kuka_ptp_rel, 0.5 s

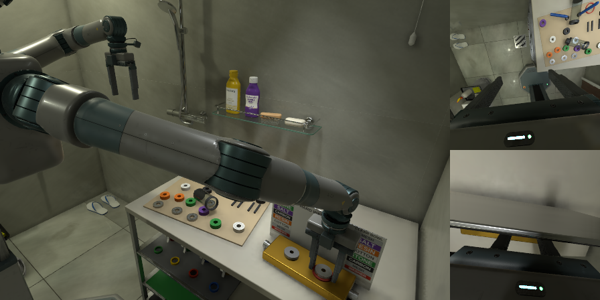R joints 55 75 -84 56 99 -62 -16, 458 -791 44, 0 0 -100, -12 -99 0, 57. L joints 105 31 -81 116 -71 99 -93, 490 103 446, 0 0 -100, 0 -100 0, 128. Torso joints 820. Base. Camera -158 -860 678, 75 52 -41, 57 -82 1

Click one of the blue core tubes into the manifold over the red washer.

R: PTP_REL {A1 1.03, A2 1.11, A3 0.30, A4 1.64, A5 -0.78, A6 -1.19, A7 0.85}
R: GRIP(69.1)
